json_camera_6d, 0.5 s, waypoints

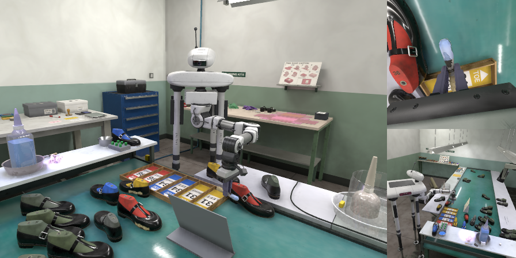R 148 281 1084, -5 96 26, -67 16 -72, 14. Base. Camera 1326, 2 -97 -24
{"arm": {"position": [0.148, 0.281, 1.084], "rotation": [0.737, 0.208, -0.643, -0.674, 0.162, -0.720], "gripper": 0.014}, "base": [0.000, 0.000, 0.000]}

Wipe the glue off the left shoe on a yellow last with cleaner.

{"arm": {"position": [0.022, 0.223, 1.159], "rotation": [0.688, 0.319, -0.651, -0.716, 0.154, -0.681], "gripper": 0.000}, "base": [0.000, 0.000, 0.000]}
